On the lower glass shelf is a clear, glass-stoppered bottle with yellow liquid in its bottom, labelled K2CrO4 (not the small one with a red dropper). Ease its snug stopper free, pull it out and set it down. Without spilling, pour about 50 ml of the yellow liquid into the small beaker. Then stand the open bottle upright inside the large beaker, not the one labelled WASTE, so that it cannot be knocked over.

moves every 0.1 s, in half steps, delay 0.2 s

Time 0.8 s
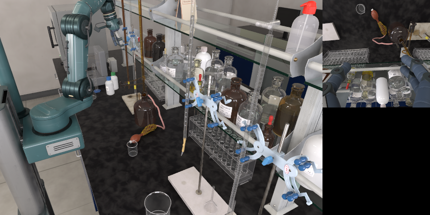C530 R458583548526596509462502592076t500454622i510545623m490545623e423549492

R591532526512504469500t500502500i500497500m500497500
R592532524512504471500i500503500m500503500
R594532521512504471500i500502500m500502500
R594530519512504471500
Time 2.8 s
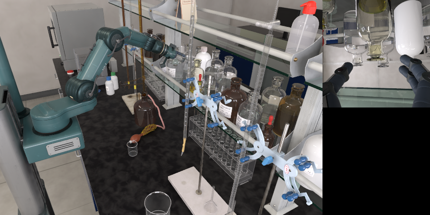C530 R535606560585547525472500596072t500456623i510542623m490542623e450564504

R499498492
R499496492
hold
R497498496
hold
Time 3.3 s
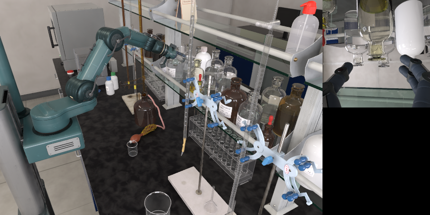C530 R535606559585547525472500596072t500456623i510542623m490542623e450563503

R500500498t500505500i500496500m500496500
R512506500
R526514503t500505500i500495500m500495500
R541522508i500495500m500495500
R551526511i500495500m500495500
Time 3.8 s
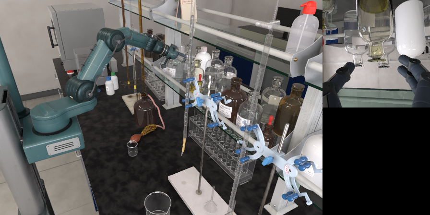C530 R538608560585547525472500596064t500460623i510539623m490539623e452566505

R547524510t500501500i500495500m500495500
R535520507t500502500i500495500m500495500
R526514503t500503500i500495500m500495500
R520510501i500495500m500495500
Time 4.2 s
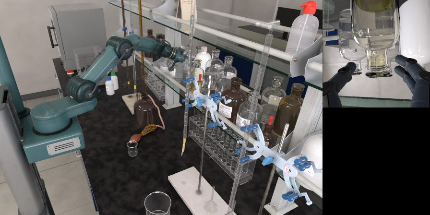C530 R548613563585548524472500596058t500462623i510534623m490534623e459576508

R510504497t500504500i500495500m500495500
R503500496t500505500i500495500m500495500
Ri500495500m500495500
Rt500505500i500495500m500495500
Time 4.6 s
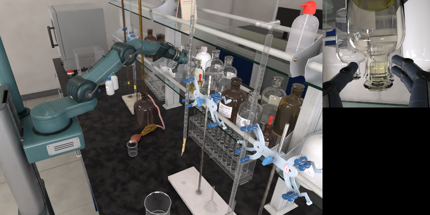C530 R551615563585547525472500596048t500466623i510529623m490529623e461581509

Rt500505500i500495500m500495500
Rt500505500i500495500m500495500
Rt500506500i500500499m500499500
Rt500506500i500501500
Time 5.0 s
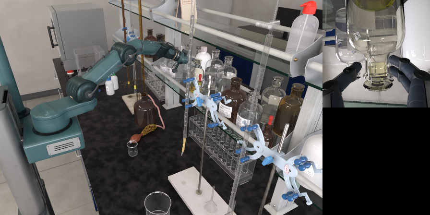C530 R551615564585547525472500596038t500471623i510524624m490524624e461581510

Rt500506500
Rt500506500
R497498494t500506500
R495498491t500507497i500493498m500492498
Rt500520491i500481494m500481494
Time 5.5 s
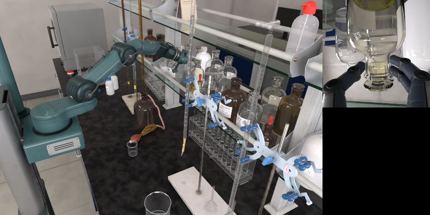C530 R551615563585547525472500596034t500478623i510526624m490526624e461581509

Rt500531483i500471489m500470489
Rt500533480i500470488m500470487
Rt500533481m500470488
R495488495
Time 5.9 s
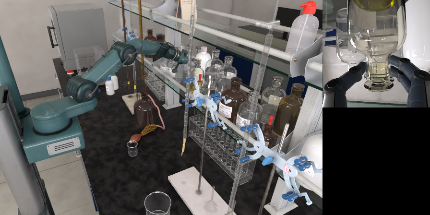C530 R551615563585547525472500596030t500480622i510524623m490524623e461580509

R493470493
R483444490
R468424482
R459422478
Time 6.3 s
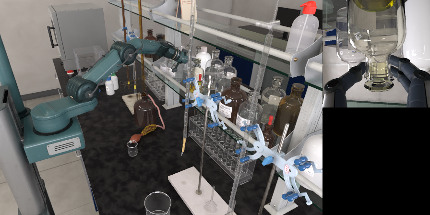C530 R551611563585547525472500596029t500481621i510524623m490524623e460577508

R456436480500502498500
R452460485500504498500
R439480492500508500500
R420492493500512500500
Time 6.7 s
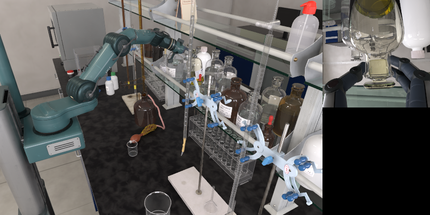C530 R543598560585547524473500596027t500481621i510524623m490521623e453566504

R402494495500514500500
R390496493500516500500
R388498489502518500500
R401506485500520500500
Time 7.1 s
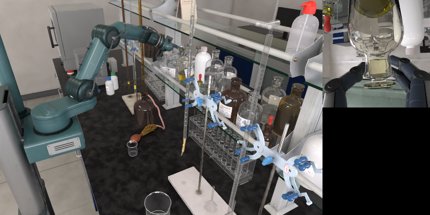C530 R525596560587547517481500598027t500481621i510524623m490521623e440558504

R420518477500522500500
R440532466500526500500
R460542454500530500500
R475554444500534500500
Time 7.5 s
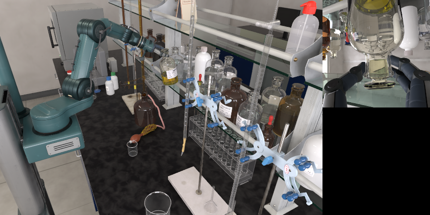C530 R506599556588547504495500600027t500481621i510524623m490521623e430555505

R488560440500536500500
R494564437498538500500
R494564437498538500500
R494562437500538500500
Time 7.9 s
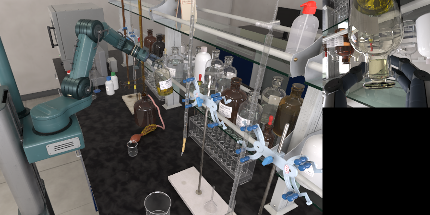C530 R502612545586547483520500598027t500481621i510524623m490521623e431557509

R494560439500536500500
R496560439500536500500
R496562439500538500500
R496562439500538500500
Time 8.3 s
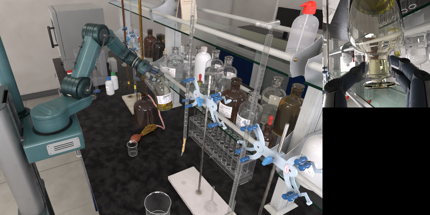C530 R501626532579547460545500589027t500481621i510524623m490521623e436563515

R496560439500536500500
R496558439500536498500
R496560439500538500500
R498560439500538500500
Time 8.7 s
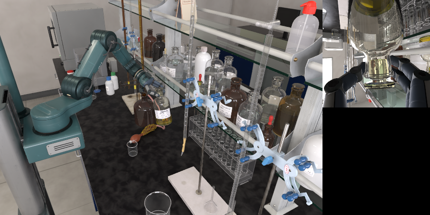C530 R500640519565547440568500573027t500481621i510524623m490521623e443572519

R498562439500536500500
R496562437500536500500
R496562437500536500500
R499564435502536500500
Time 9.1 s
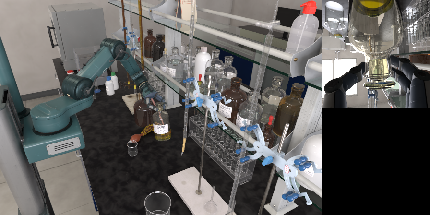C530 R500654507546547425585500552027t500481621i510524623m490521623e452583520

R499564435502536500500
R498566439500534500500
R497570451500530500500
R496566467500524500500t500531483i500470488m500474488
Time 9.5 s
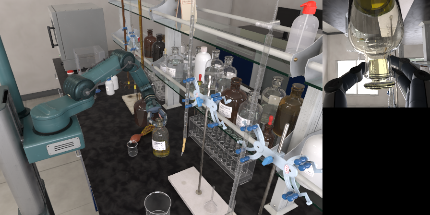C530 R499668493524547415596500527027t500481621i510524623m490521623e461596516

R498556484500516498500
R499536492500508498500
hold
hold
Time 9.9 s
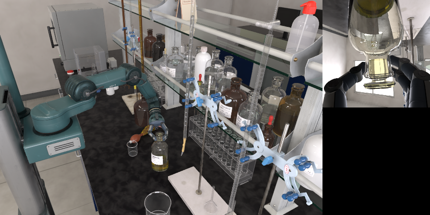C530 R499682487510547412599500512027t500481621i510524623m490521623e465610513

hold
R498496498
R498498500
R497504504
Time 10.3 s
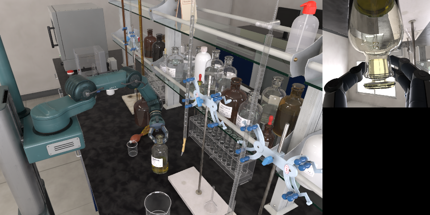C530 R498683487510547412599500511027t500481621i510524623m490520623e465611513

R499510510
R498514512
R499516510
R498512498504500501500
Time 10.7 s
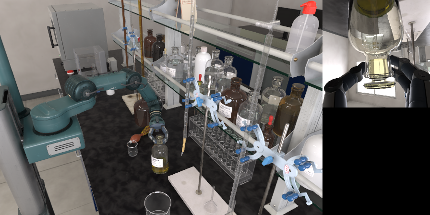C530 R499685489510547412599500511027t500481621i510524623m490520623e464615514

R500506488508500501500
R501502480512500502500
R499502478514500502500
R499502478512500502500
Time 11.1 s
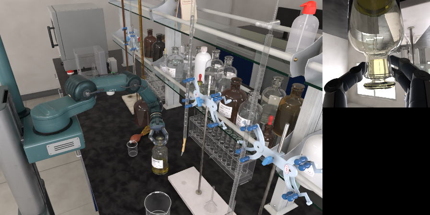C530 R499688489510550414599500512027t500481621i510524622m490520623e465613513

R500502482510500501500
R502502488508500501500
hold
R498502498
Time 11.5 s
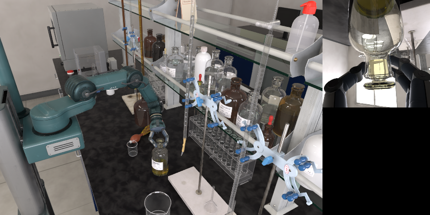C530 R499688485510557419599500512027t500481621i510524622m490520623e467608511

hold
R498504498t500524489i500477492m500480492
R498506498t500509497i500492498m500493498
Rt500499500i500501500m500501500
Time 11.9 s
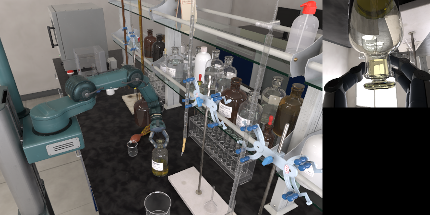C530 R499688485510558419599500512027t500481621i510524622m490520623e467608511

Rt500498500i500502500m500502500
Rt500497500i500503500m500503500
Rt500497500i500504500m500504500
R498498498502500500500t500485500i500512500m500513500
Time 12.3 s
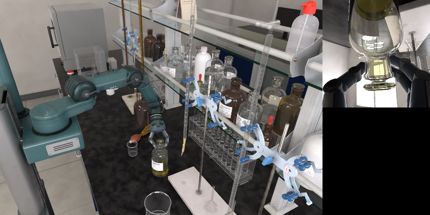C530 R499689485509558419599500512032t500479621i510526623m490523623e467608511

R499492496508502499500t500481500m500516499
R499486494516506498500t500483500i500507501m500512500
R499482494527510498500t500494500m500505500
R499480492533514498500
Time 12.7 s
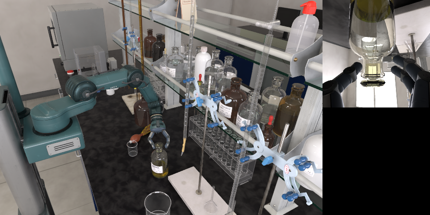C530 R499688485509561421599499511057t500464622i510536623m490535623e468604509

R499480492534514499500t500503501m500499500
R499480492536514499500
R499480492537514497500
R499480492537514497500
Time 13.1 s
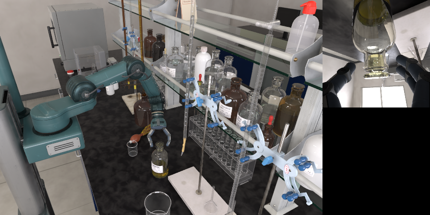C530 R499685485504578437600496501061t500462622i510537624m490538623e471590502

R499484492536512499500
R499490494536512499500
R499496494536512499500
R499498494538512499500
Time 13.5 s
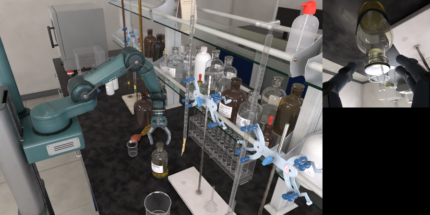C530 R499681484500592460599495490060t500463623i510537624m490537623e471579493

R499500494538512499500
R499500494536510499500
R499500494531508498500
R499500494522506499500
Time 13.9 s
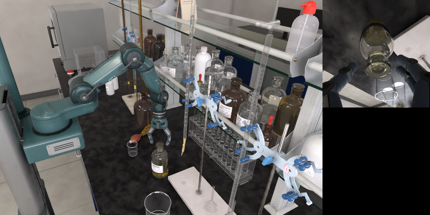C530 R499682484499599486598498480060t500463623i510537624m490537623e473574482

R499500496512504500500
hold
hold
hold
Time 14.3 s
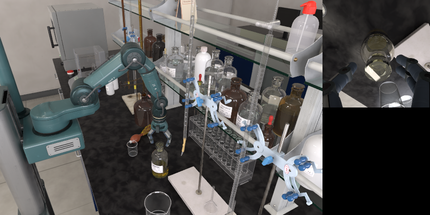C530 R499682484500600500597500476060t500463623i510537624m490537623e474573478

hold
R498498500
R498500502
hold
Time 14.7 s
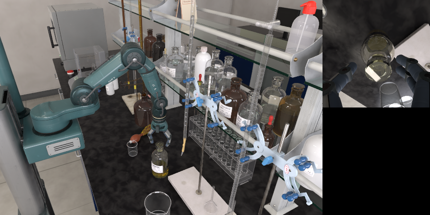C530 R499682484500600500597500476060t500463623i510537624m490537623e474573478

hold
hold
R499498492t500504499i500496499m500495500
R498498488
R496498483t500504500i500495500m500495500
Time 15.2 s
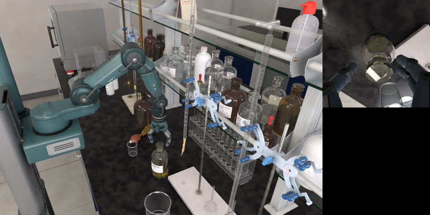C530 R499682484500600500597500476060t500463623i510537624m490537623e474573478

R496498485t500505500i500495500m500495500
R497500490t500505500i500495500m500495500
R499500496t500505500i500495500m500495500
Rt500505500i500495500m500495500
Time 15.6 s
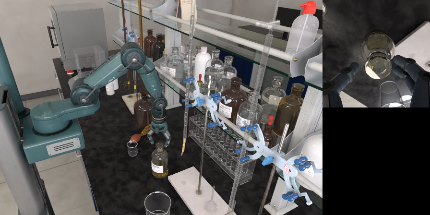C530 R498682482500600500597500476049t500468622i510531623m490532623e474573476

Rt500505500i500495500m500495500
Rt500505500i500495500m500501500
Rt500505500i500500501m500501500
Rt500513497i500490498m500489498
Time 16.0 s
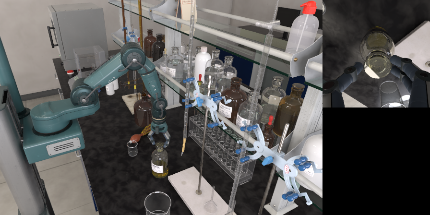C530 R499682482500600500597500476039t500473622i510526623m490528623e474573476

Rt500522491i500481494m500479494
Rt500524490i500477493m500476494
Rt500525490i500478493m500476493
R499498496502498500500
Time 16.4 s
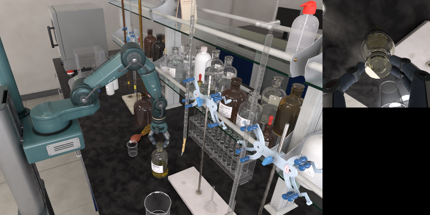C530 R498682482500600500597500476035t500476622i510525623m490527623e474573477

R499498496502490500500
R499496496500482500500
R499492496500486500500
R498490498500496500500
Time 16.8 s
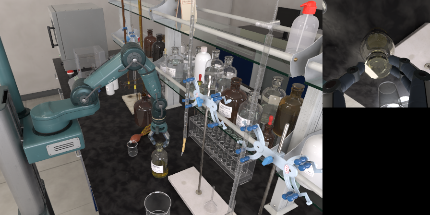C530 R498681482500600500599500483035t500476622i510524623m490527623e474572476

R500490498500510500500
R500490498500518500500
R498494498500514500500
R498496498
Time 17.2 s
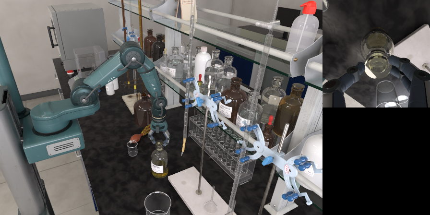C530 R499680482500600500598500479035t500476622i510524623m490527623e473571476

hold
hold
R498482498
R498464498
R499458504
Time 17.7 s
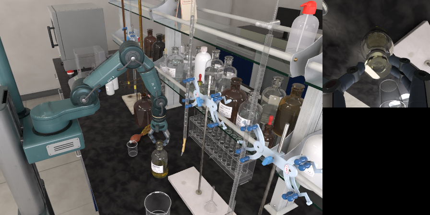C530 R499679482500600500597500476035t500476622i510524623m490527623e472570476

R500466516500496500500
R503480537500490500500
R506494557500484500500
R509512570500482500500
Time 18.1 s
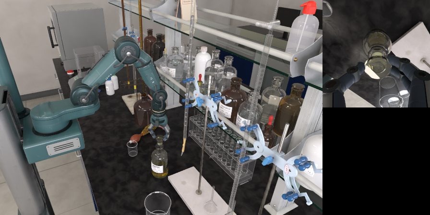C530 R499672484500600500598500479035t500476622i510524623m490527623e468566478

R510528576502480500500
R508546574502480500500
R509562570500480498500t500526489i500478493m500475493
R508574564500480498500t500529486i500475491m500473491
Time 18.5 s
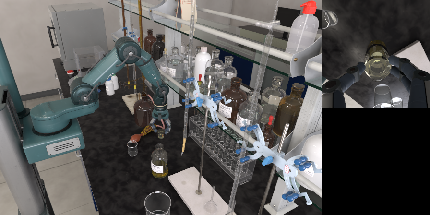C530 R501675500500600500600500492035t500476622i510524623m490527623e470573488

R508582560502480500500t500532484i500473490m500470490
R506590547502482500500t500534482i500472489m500469488
R503596535502484498500
R502598518502486498500
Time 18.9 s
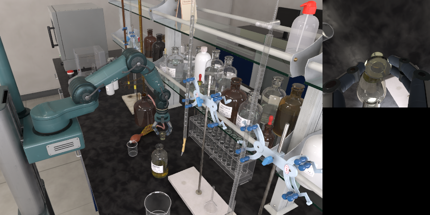C530 R503692514499600500600501507034t500477622i510524623m490527623e474591498

R501594506500488498500
R500576500500492498500
R498556498502494498500
R499536496
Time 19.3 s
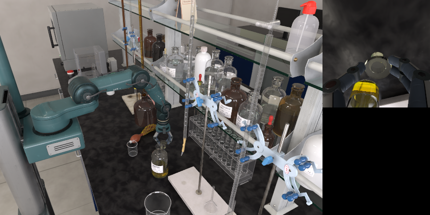C530 R504713518500600499599501516034t500477621i510524623m490527623e475611500

R499522496t500528487i500476492m500473491
R498510498500498500500t500524490i500480493m500477493
hold
hold
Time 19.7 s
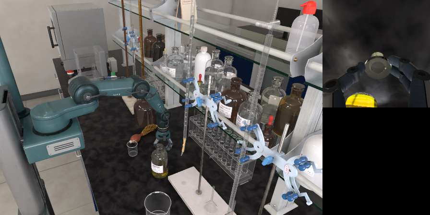C530 R504720518500600500598500518034t500477621i510524623m490527623e474617500

hold
hold
R499500496t500519494i500485496m500482496
Rt500507498i500495499m500494499
Rt500499500i500501500m500501500
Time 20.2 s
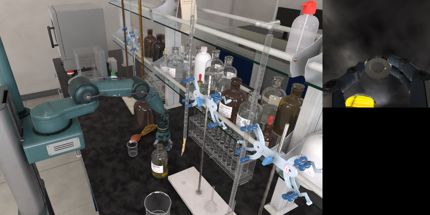C530 R504721518500600500598500519035t500476621i510524623m490527623e474617500

R500494498t500498500i500502500m500502500
R498474498497496496500t500497500i500503500m500503500
R496450499491490493500t500497500i500504500m500504500
R492436501485484490500t500487500i500513500m500512500
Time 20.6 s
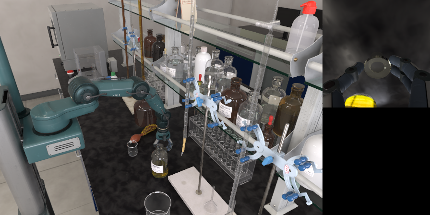C530 R504719518501600499598499520040t500473622i510527623m490529623e474615500

R488436500482480485500t500480500i500520500m500519500
R482448502478478483500t500474500i500525500m500525500
R477462503476476483500t500475501i500525500m500524500
R475472505476474483500i500516500
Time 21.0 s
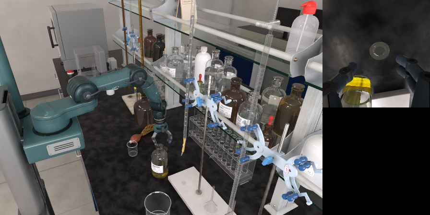C530 R502706518512599487594493534075t500456622i510544624m490546624e470601507

R475474505478474483500i500511499
R474476500478474483500t500495499
R474476497476474483500
R475480489476476483500
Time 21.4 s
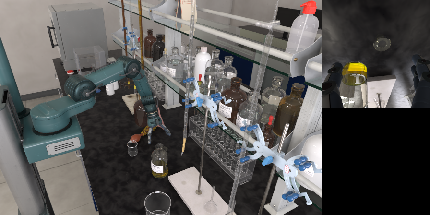C530 R497701520527593475585489552106t500438623i510562623m490562623e462596515

R477484477476476483500
R477490463476474483500
R479496449476474483500
R481502431478476483500
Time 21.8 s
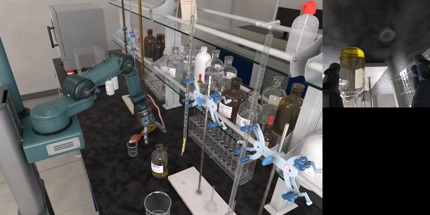C530 R492697515544583466572491569106t500436622i510563623m490562623e456595521

R483506419478476481500
R481510413478474483500
R481512413478474483500
R486510425482480485500
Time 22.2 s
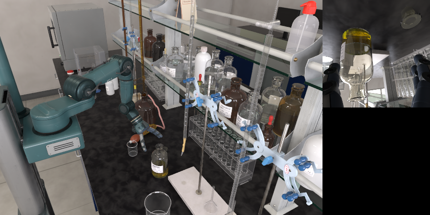C530 R489699500560571463557495582106t500436622i510563623m490562623e456601522

R489506444485486490500
R494502467493492495500
hold
R499500496
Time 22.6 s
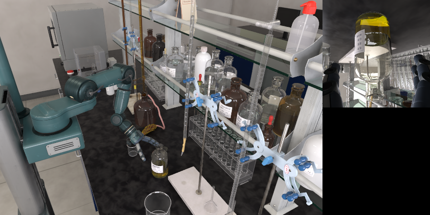C530 R487700488569562463547500588106t500436622i510563623m490562623e457610521

hold
R500500498t500505500i500495500m500496500
R509508491i500494500m500495500
R520518485t500505500
R533528478t500504500i500495500m500497499
